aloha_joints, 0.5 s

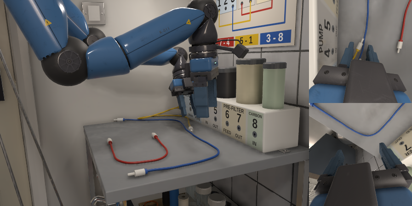R joints -2 15 99 0 -110 -136, 530 -200 142, 6 0 -100, 67 74 4, 94. L joints -5 33 52 29 -85 -93, 614 62 69, -3 -49 -87, -100 9 -1, 35. Torso joints 747. Camera 199 -763 277, 32 93 -18, 94 -33 -4
[-0.084, 0.583, 0.900, 0.512, -1.488, -1.623, 0.37, -0.034, 0.266, 1.720, 0.000, -1.923, -2.366, 1.00, 0.747]

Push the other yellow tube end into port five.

[-0.080, 0.702, 0.531, 0.538, -1.285, -1.751, 0.34, -0.034, 0.266, 1.721, 0.000, -1.924, -2.366, 1.00, 0.747]
